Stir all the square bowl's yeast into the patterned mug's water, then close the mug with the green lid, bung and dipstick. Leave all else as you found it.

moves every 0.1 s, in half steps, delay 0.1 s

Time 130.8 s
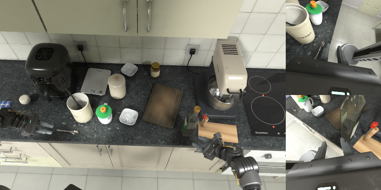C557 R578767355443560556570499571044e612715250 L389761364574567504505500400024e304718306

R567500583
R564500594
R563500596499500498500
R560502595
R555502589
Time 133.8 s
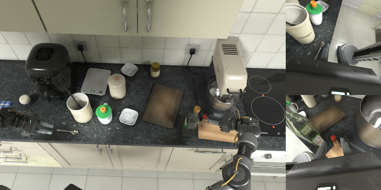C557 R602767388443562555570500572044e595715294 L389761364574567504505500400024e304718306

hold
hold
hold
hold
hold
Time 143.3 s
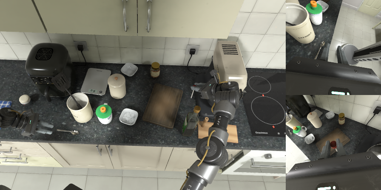C557 R567730415445562557572500570020e572696313 L389761364574567504505500400024e304718306

R384506508500502500500
R383512506
R383512506500502500500
R381514507500502500500
R379512508500504500500
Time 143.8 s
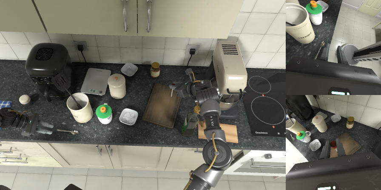C557 R538732417447562558573500568020e573695311 L389761364574567504505500400024e304718306

R381512507
R381512507
R381512507501502502500
R381512507
R381512507500502500500
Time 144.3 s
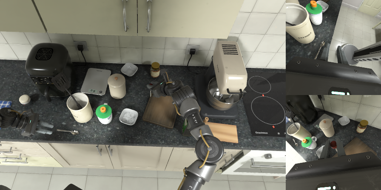C557 R509735419448562559575500567020e565696318 L389761364574567504505500400024e304718306

R381512507500502500500
R381512507500504500500
R380514505
R384514499
R387514488500502500500
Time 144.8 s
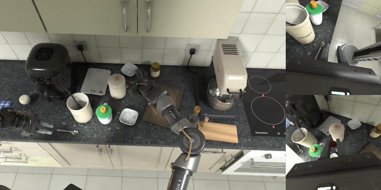C557 R480738421449562560576500565020e549697326 L389761364574567504505500400024e304718306

R395514471
R397516454500504500500
R407516443
R415516439
R436514451
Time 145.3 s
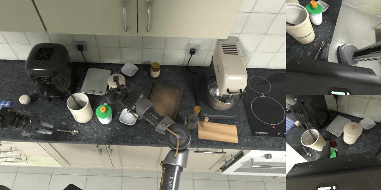C557 R456742410450562561577500563020e539697329 L389761364574567504505500400024e304718306

R457510467
R480504483
hold
R502500499500502500500
hold
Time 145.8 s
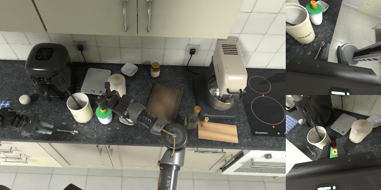C557 R451744406450562561577500563020e537697329 L389761364574567504505500400024e304718306

hold
hold
hold
hold
hold
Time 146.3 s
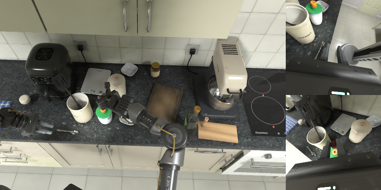C557 R450744406451562561578500563020e536697329 L389761364574567504505500400024e304718306

hold
hold
hold
hold
hold
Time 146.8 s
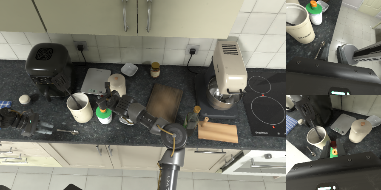C557 R450744406451562561578500563020e536697329 L389761364574567504505500400024e304718306

hold
hold
hold
hold
hold
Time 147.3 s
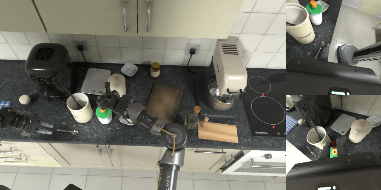C557 R450744406451562561578500563020e536697329 L389761364574567504505500400024e304718306

hold
hold
hold
hold
hold
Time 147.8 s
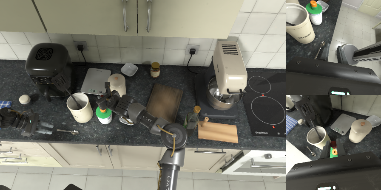C557 R450744406451562561578500563020e536697329 L389761364574567504505500400024e304718306

hold
hold
hold
R489504492502500504500
R481510485504500505500
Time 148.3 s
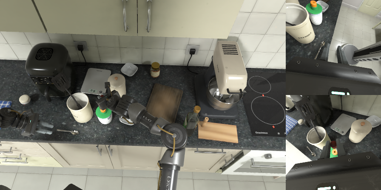C557 R450744406450561561578500563020e536698329 L389761364574567504505500400024e304718306

R482518486504500505500
R492518493
R499522498
R502524499
R502536499
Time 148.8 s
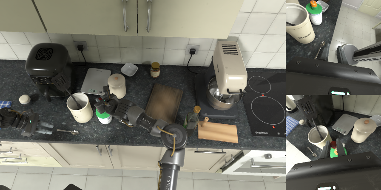C557 R448748404449559563578500563020e537701330 L389761364574567504505500400024e304718306

R501548502
R499560503
R499564503
R501564502
R500560500
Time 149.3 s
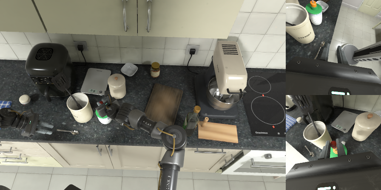C557 R448758404449559563578500563020e538709332 L389761364574567504505500400024e304718306

R500556500
R500554500
R500550500
R500544500
R500538500
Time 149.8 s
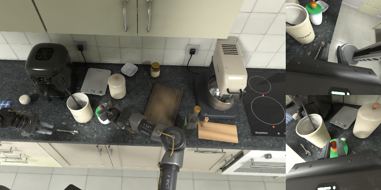C557 R448768404449558563578500563020e538715332 L389761364574567504505500400024e304718306

R500534500
R500536500
R500544500
R500548500
R500550500
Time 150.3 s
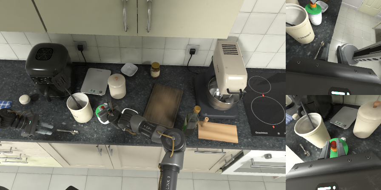C557 R448769404448556565578500562020e539718332 L389760363574567504505500400024e304718306

hold
hold
hold
hold
hold
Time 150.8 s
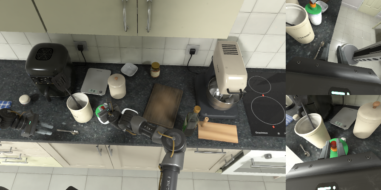C557 R448769404448555565578500562020e539718332 L389760363574567504505500400024e304718306

hold
hold
hold
hold
hold
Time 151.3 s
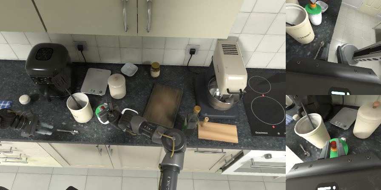C557 R448769404448555565578500562020e539718332 L389760363574567504505500400024e304718306

hold
hold
hold
hold
hold
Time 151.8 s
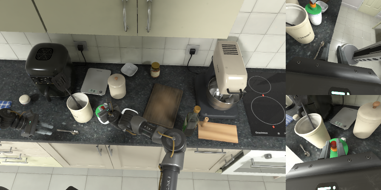C557 R448769404448555565578500562020e539718332 L389760363574567504505500400024e304718306

hold
hold
hold
hold
hold
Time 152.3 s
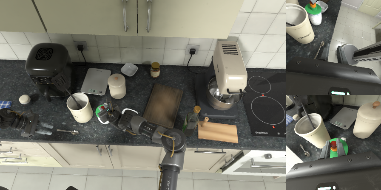C557 R448769404448555565578500562020e539718332 L389760363574567504505500400024e304718306

hold
hold
hold
hold
hold
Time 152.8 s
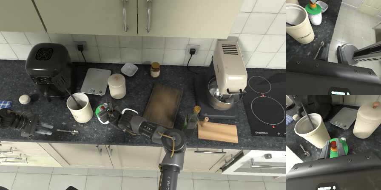C557 R448769404448555565578500562020e539718332 L389760363574567504505500400024e304718306

hold
hold
hold
hold
hold
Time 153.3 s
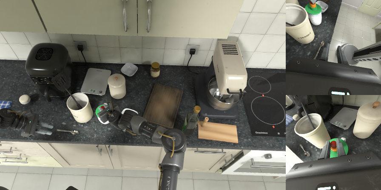C557 R448769404448555565578500562020e539718332 L389760363574567504505500400024e304718306

hold
hold
hold
hold
hold
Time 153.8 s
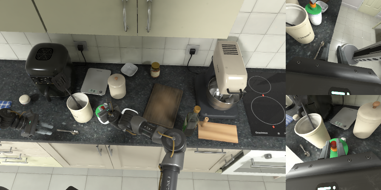C557 R448769404448555565578500562020e539718332 L389760363574567504505500400024e304718306

hold
hold
hold
hold
hold
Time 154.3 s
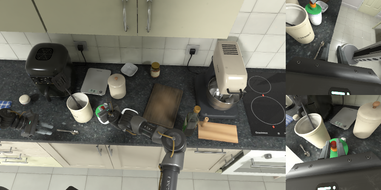C557 R448769404448555565578500562020e539718332 L389760363574567504505500400024e304718306

hold
hold
hold
hold
hold
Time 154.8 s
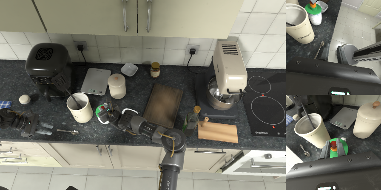C557 R448769404448555565578500562020e539718332 L389760363574567504505500400024e304718306

hold
hold
hold
hold
hold
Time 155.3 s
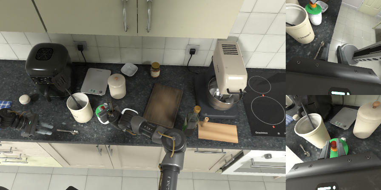C557 R448769404448555565578500562020e539718332 L389760363574567504505500400024e304718306

hold
hold
hold
hold
hold
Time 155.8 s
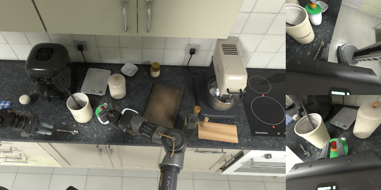C557 R448769404448555565578500562020e539718332 L389760363574567504505500400024e304718306

hold
hold
hold
R500532500494498496500
R500518500496498497500
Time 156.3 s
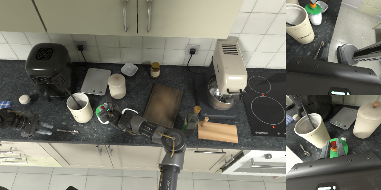C557 R448769404448555565578500562020e539718332 L389760363574567504505500400024e304718306

R500510500497500499500
R501506502499500498520
hold
hold
hold
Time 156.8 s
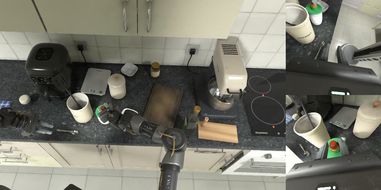C557 R448770404448556565578500562040e540718332 L389761364574567504505500400024e304718306

R501498497
R505494491
R512486483
R525476470
R538470455500500500515e551470482
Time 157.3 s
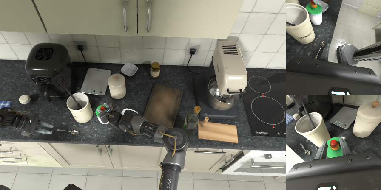C557 R450767401448556565578499562040e543716331 L389761364574567504505500400024e304718306

R551476437e567468474
R561482425500500500526
R562490423
R558492427498500501507
R544496445
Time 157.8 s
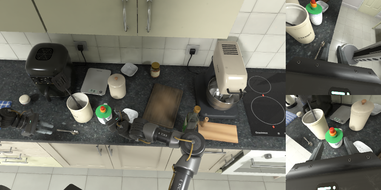C557 R462763386449555565578499562070e556711326 L389761364574567504505500400024e304718306

R527498464
R512500483500498500500
hold
hold
hold
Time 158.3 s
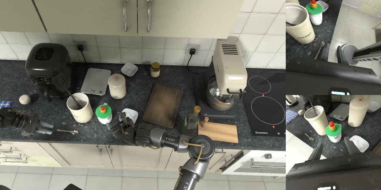C557 R467762380448555565578500563070e564710322 L389761364574567504505500400024e304718306

hold
hold
hold
hold
hold
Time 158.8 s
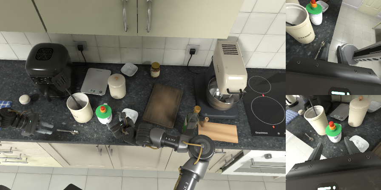C557 R467762380448556565578500563070e564710322 L389761364574567504505500400024e304718306

hold
hold
hold
hold
hold
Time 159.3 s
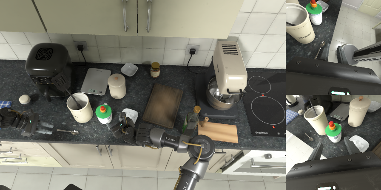C557 R467762380448556565578500563070e564710322 L389761364574567504505500400024e304718306

hold
hold
hold
hold
hold
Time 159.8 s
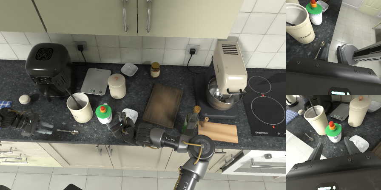C557 R467762380448556565578500563070e564710322 L389761364574567504505500400024e304718306

hold
hold
hold
hold
hold
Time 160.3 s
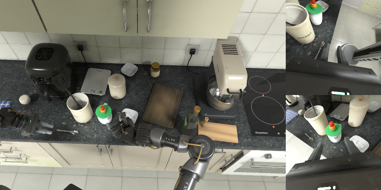C557 R467762380448556565578500563070e564710322 L389761364574567504505500400024e304718306

hold
hold
hold
hold
hold
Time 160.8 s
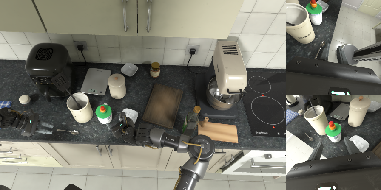C557 R467762380448556565578500563070e564710322 L389761364574567504505500400024e304718306

hold
hold
hold
hold
hold
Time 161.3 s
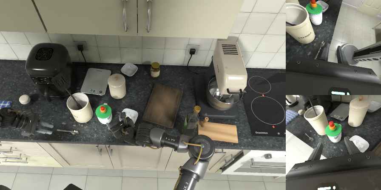C557 R467762380448556565578500563070e564710322 L389761364574567504505500400024e304718306

hold
hold
hold
hold
hold
